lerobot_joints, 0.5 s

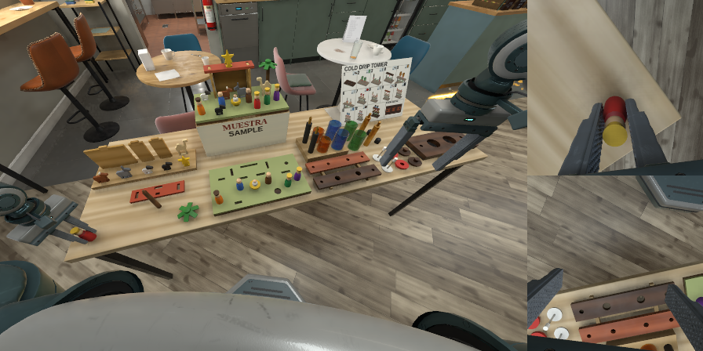R joints 92 65 -74 122 100 -105 59, 479 -351 281, 0 0 -100, 0 100 0, 128. L joints 69 108 -102 117 -99 59 -88, 260 637 27, 0 0 -100, -99 14 0, 27. Torso joints 658. Base. Camera 127 9 635, 60 7 -80, 11 -99 0
{"right_j1.pos": 91.7, "right_j2.pos": 64.5, "right_j3.pos": -73.6, "right_j4.pos": 122.0, "right_j5.pos": 100.4, "right_j6.pos": -104.7, "right_j7.pos": 58.9, "right_grip.pos": 100, "left_j1.pos": 69.4, "left_j2.pos": 108.4, "left_j3.pos": -101.8, "left_j4.pos": 116.8, "left_j5.pos": -99.0, "left_j6.pos": 58.9, "left_j7.pos": -87.7, "left_grip.pos": 21, "t1.pos": 657.7, "forward.pos": 0.0, "left.pos": 0.0, "turn_left.pos": 0.0}

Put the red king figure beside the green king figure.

{"right_j1.pos": 91.7, "right_j2.pos": 64.6, "right_j3.pos": -73.6, "right_j4.pos": 122.0, "right_j5.pos": 100.4, "right_j6.pos": -104.7, "right_j7.pos": 58.9, "right_grip.pos": 100, "left_j1.pos": 70.0, "left_j2.pos": 111.0, "left_j3.pos": -95.9, "left_j4.pos": 119.2, "left_j5.pos": -96.0, "left_j6.pos": 64.8, "left_j7.pos": -88.7, "left_grip.pos": 0, "t1.pos": 657.8, "forward.pos": 0.0, "left.pos": 0.0, "turn_left.pos": 0.0}
